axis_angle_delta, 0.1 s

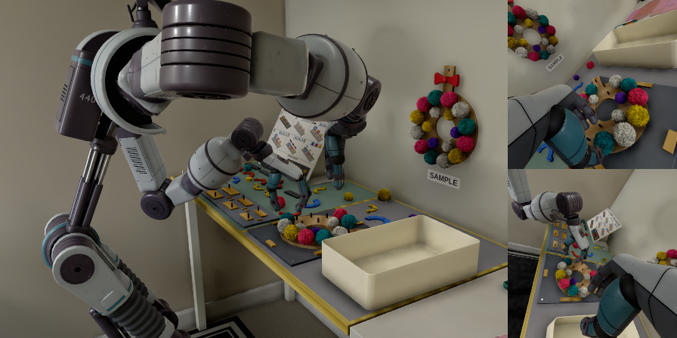R 439 -381 260, 0 0 -100, 50 86 0, 49, tips 21 23 153, 33 93 154, 9 93 154. L 477 -83 81, 0 1 -100, -87 50 0, 43, tips 21 -26 153, 34 -90 154, 9 -90 155. Base. Camera -213 -1273 620, 42 86 -29, 89 -45 -5

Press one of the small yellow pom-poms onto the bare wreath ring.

right position: 0.1 0.0 -0.1; rotation: -0.16 0.99 0.01 0.1; gripper: 4.9; thumb: 0.1 0.0 0.0; index: 0.0 -0.1 0.0; middle: 0.0 -0.1 0.0
left position: 3.9 1.4 1.3; rotation: 0.35 0.93 0.13 0.2; gripper: 4.0; thumb: 0.0 -0.4 0.0; index: 0.0 0.1 0.0; middle: 0.0 0.2 0.0
base: 0.0 0.0 0.0
